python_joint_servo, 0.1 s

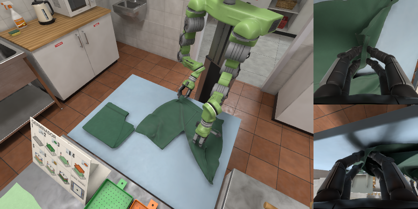R joints -74 -26 8 130 111 107 108, 299 46 852, 65 18 -74, -27 96 0, 0, tips 18 -8 148, 18 6 148, -18 6 148, -18 -9 148. L joints 30 -17 63 76 127 136 -64, 456 430 913, 20 17 -96, 92 30 25, 0, tips 18 6 147, 18 -6 148, -18 -9 149, -18 7 148. Torso joints 690. Base. Camera 881 665 1764, -32 -55 -77, -87 50 1
right.servo_j([-1.296, -0.453, 0.146, 2.275, 1.939, 1.863, 1.884])
right.gripper.move(0.000)
right.move_thumb(0.018, -0.008, 0.148)
right.move_index(0.018, 0.006, 0.148)
right.move_middle(-0.018, 0.006, 0.148)
right.move_ring(-0.018, -0.009, 0.148)
left.servo_j([0.530, -0.298, 1.107, 1.321, 2.208, 2.372, -1.113])
left.gripper.move(0.000)
left.move_thumb(0.018, 0.006, 0.147)
left.move_index(0.018, -0.006, 0.148)
left.move_middle(-0.018, -0.009, 0.149)
left.move_ring(-0.018, 0.007, 0.148)
torso.move(0.690)
base.move(0.000, 0.000, 0.000)

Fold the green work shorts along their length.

right.move_thumb(0.018, 0.025, 0.126)
right.move_index(0.018, -0.038, 0.114)
right.move_middle(-0.018, -0.038, 0.114)
right.move_ring(-0.018, 0.035, 0.115)
left.servo_j([0.510, -0.209, 1.168, 1.147, 2.151, 2.454, -1.270])
left.move_thumb(0.018, -0.024, 0.128)
left.move_index(0.018, 0.036, 0.117)
left.move_middle(-0.018, 0.035, 0.117)
left.move_ring(-0.018, -0.036, 0.117)
